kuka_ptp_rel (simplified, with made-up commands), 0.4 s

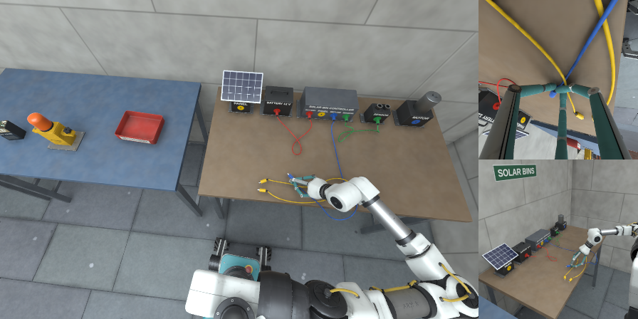R joints 49 76 -52 123 -102 52 87, 501 -182 10, 41 42 -81, -72 69 0, 3, tips 0 -11 197, -1 1 194, 4 10 194. Torso joints 265. Base. Camera 132 2 948, 42 8 -91, 18 -98 -1

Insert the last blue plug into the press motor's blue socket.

PTP_REL {A1 -0.02, A2 -0.08, A3 -0.01, A4 -0.44, A5 0.67, A6 0.05, A7 -0.99}
GRIP(59.2)
SET_thumb({thumb_x 0.0, thumb_y -6.7, thumb_z 9.5})
SET_index({index_x 16.7, index_y 9.0, index_z 22.5})
SET_middle({middle_x -12.1, middle_y 6.2, middle_z 17.6})
